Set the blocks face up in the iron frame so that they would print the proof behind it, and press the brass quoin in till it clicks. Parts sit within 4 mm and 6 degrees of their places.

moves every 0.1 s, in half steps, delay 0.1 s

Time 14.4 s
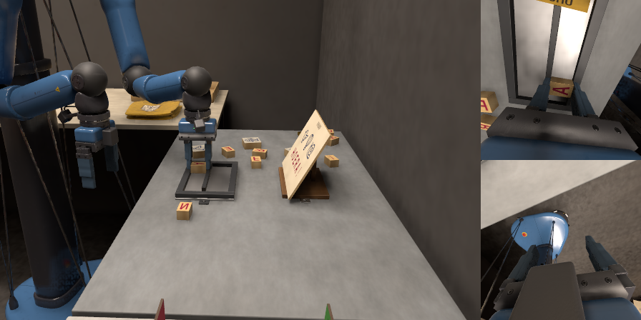C521 R417595474500600500478500402094e344553501 L472602510500600500400500503040e421554570

hold
hold
L500502500500500500517
hold
hold
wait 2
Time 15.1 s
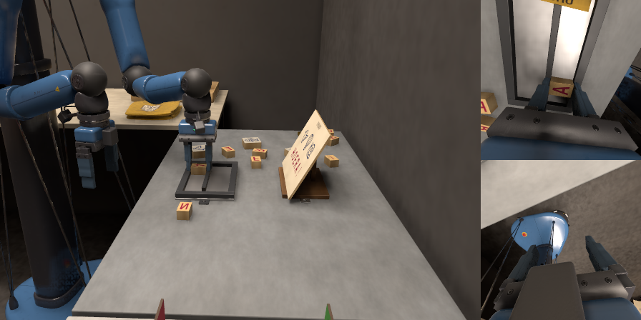C521 R417595474500600500478500402094e344553501 L472603510500600500400500503050e421554570

hold
L498500501
L498490501
L501478502
L509466506500502500500
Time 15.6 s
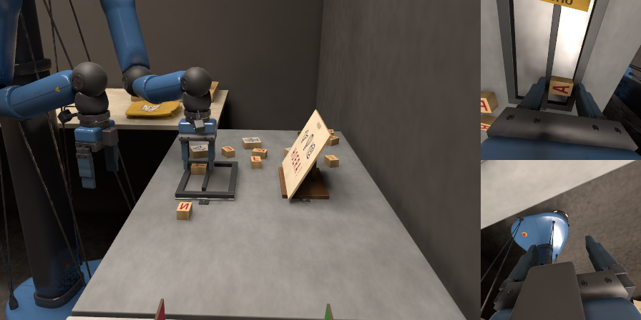C521 R417595474500600500478500402094e344553501 L472602510500600500400500503057e421554571

L519460516500504500500
L549468538500508500500
L578480558500512500500
L597490574500514500500
L605498583500516500500
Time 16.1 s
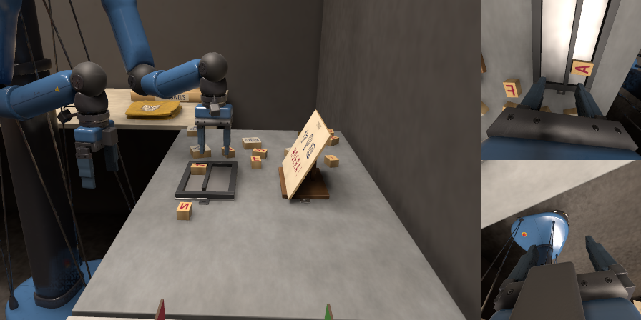C521 R417595474500600500478500402094e344553501 L485594520500600499401500511057e425553571

L606500585502516499500
L601502581502516499500
L589506568501514497500
L570512553501510497500
L544512534500506500500
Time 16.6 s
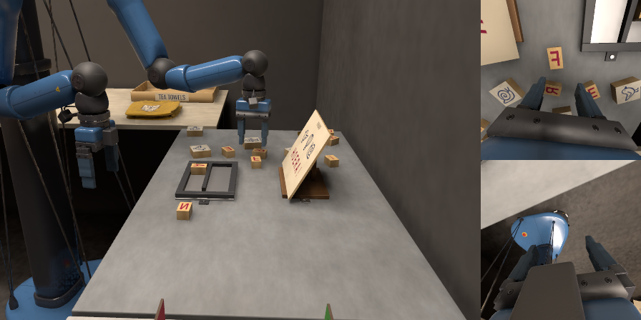C521 R418595474500600500478500402094e344553501 L509595539500600499403500524057e439549575

L520508518500504500500
L508504505
hold
L499500498
hold
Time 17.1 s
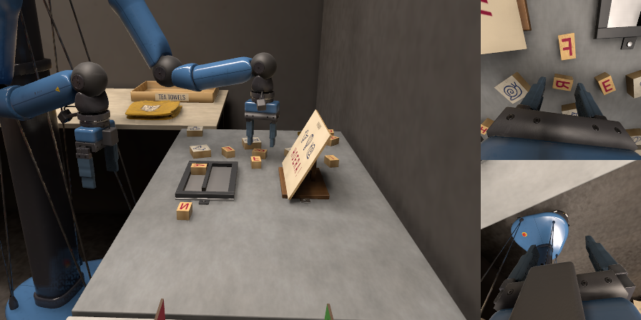C521 R417595474500600500478500402094e344553501 L516597544500600500404500527057e443547576

hold
hold
L497508507
L493516511
L495520510
L498520504
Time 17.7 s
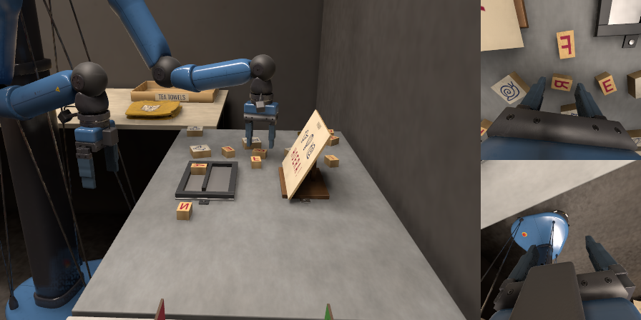C521 R418595474500600500478500402094e344553501 L515599546500600500404500527057e442548577

L498520501
L500518500
L500512500
hold
hold
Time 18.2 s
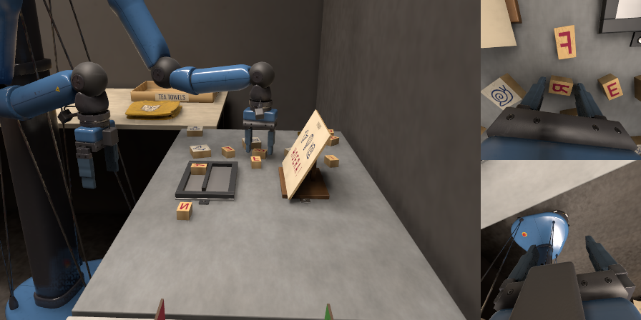C521 R418595474500600500478500402094e344553501 L515604546500600500404500527057e441548577

L498500501
hold
hold
L500500500500500500472
hold
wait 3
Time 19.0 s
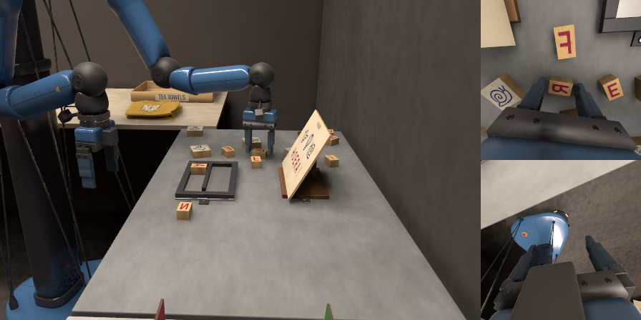C521 R418595474500600500478500402094e344553501 L515604546500600500404500527057e441548577

hold
hold
hold
L500496500
L500488500
L499478498
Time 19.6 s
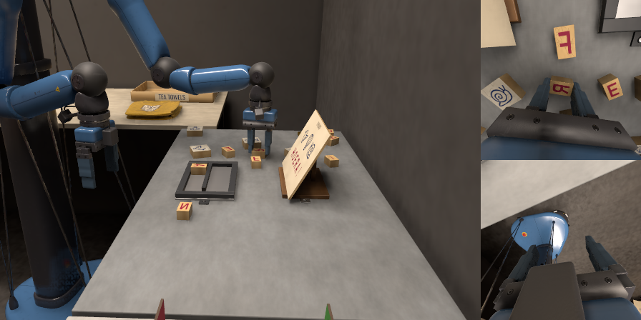C521 R418595474500600500478500402094e344553501 L515603546500600500404500527040e441548577

L493466493
L483458484500498500500
L463464462500494500500
L440476441501490502500
L426488426501488502500
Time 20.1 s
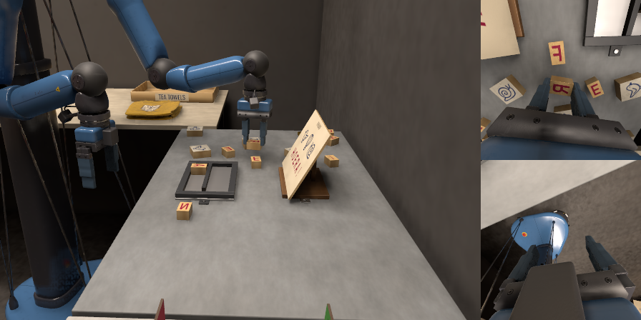C521 R418595474500600500478500402094e344553501 L509595540500600500403500524040e439549576

L419498418500488500500
L416500418500488500500
L416500418500486500500
L418500417498486501500
L420500420498488501500
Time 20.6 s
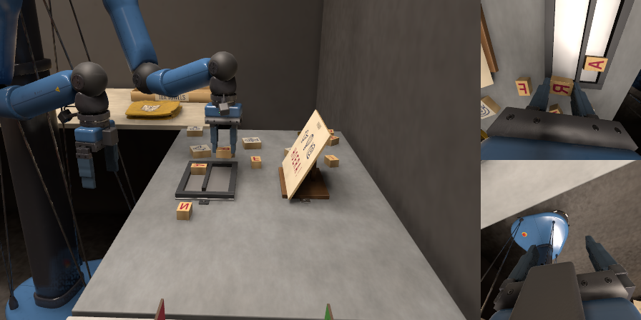C521 R417595474500600500478500402094e344553501 L486594518501600500401501512040e429552570

L432500431498490501500
L446502446500492500500
L466502467500494500500
L485502483
L497504495
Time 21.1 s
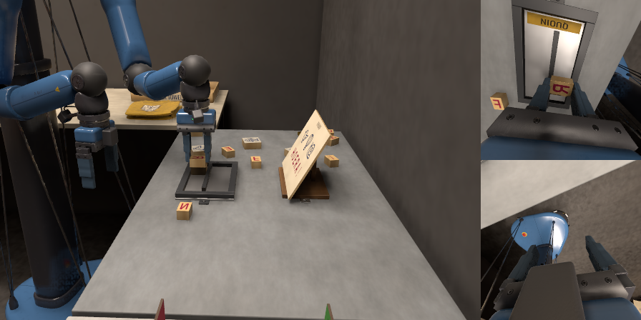C521 R417595474500600500478500402094e344553501 L472594504501600500400501504040e423552565

L500504500
L500504500
hold
hold
hold
L501506502
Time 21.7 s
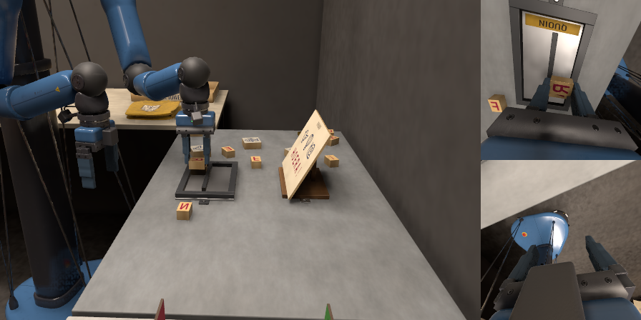C521 R417595474500600500478500402094e344553501 L472595503500600500400500504040e423552565

L499514503
L498520501
L500520500
L500520500
L500518500
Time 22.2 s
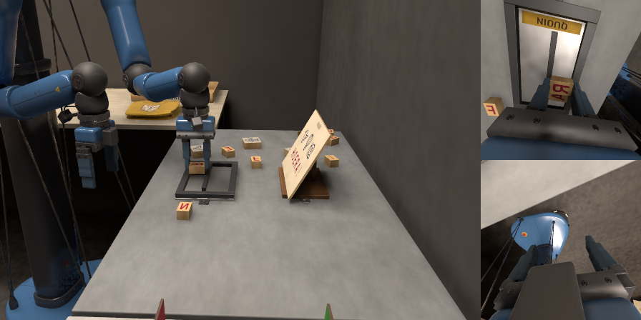C521 R417595474500600500478500402094e344553501 L472599503500600500400500504040e423552565

L498514501
L498508501
L500504500
hold
hold
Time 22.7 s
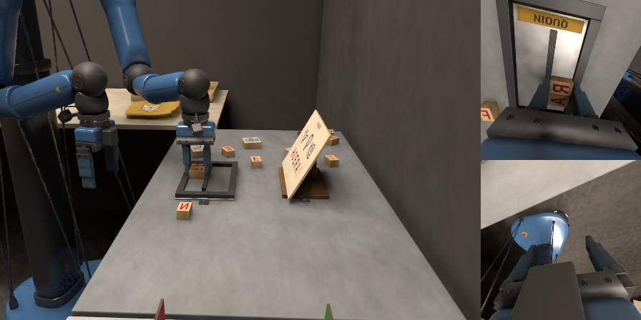C521 R417595474500600500478500402094e344553501 L472602503500600500400500504040e423552566

L500500500500500500517
hold
hold
hold
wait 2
L500494500
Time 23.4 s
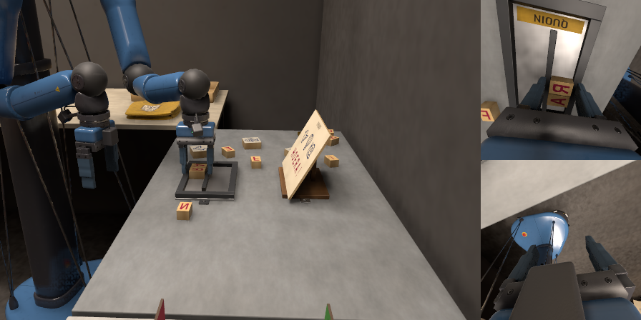C521 R417595474500600500478500402094e344553501 L472602503500600500400500504057e423552566

L500484500
L502472503500502500500
L506462513500508500500
L515466536500524500500
L528478568501544502500
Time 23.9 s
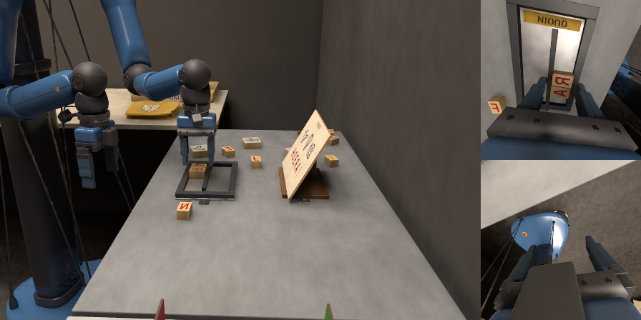C521 R417595474500600500478500402094e344553501 L473596505501600500400501509057e423552566

L539490594501562502500
L543496608500572500500
L545500611500576500500
L545502611500576500500
L541506601502568499500
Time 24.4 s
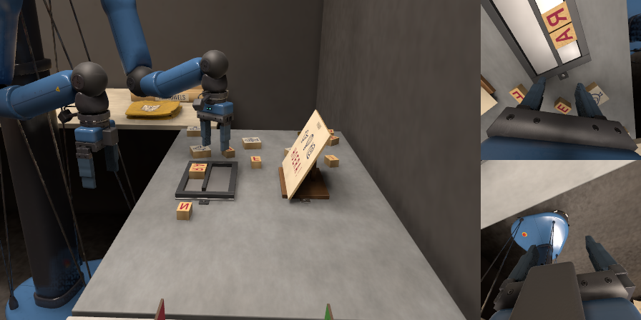C521 R418595474500600500478500402094e344553502 L483594532500600499424500565057e422556577

L534512585502556499500
L525512560502542499500
L515510533502524499500
L506508513500510500500
L500506504
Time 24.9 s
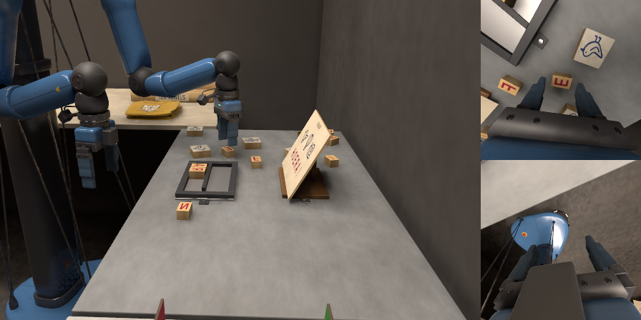C521 R418595474500600500478500402094e344553501 L490597549500600500455500590057e421557584

hold
hold
hold
L500508500502500499500
L500516500
L500520500
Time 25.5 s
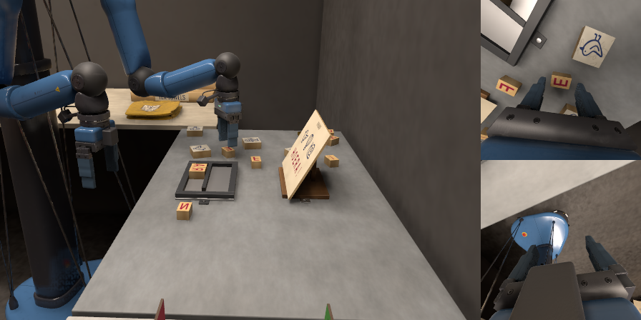C521 R418595474500600500478500402094e344553501 L490598549500600500456500590057e421557584

L500522500
L501520502
L500516500
L500510500500502500500
L500504500
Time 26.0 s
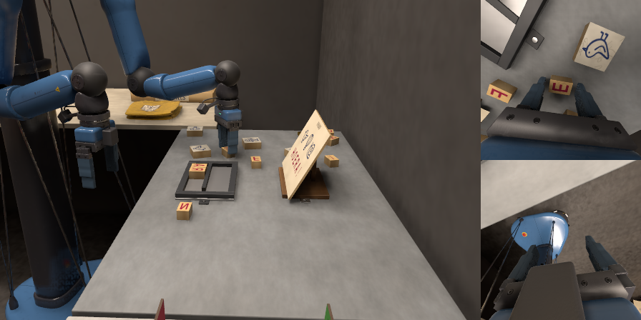C521 R418595474500600500478500402094e344553501 L490603549500600500456500590057e420557585

hold
L500500500
hold
hold
L500500500500500500472
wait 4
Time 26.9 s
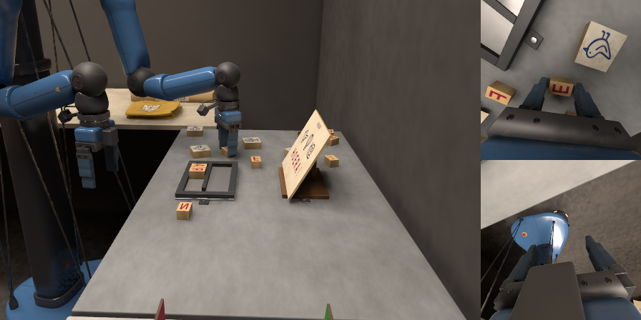C521 R417595474500600500478500402094e344553501 L490604549500600500457500590046e420557585

hold
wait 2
L500494500
L500482500
L498470497500504500500
L496460490500510500500
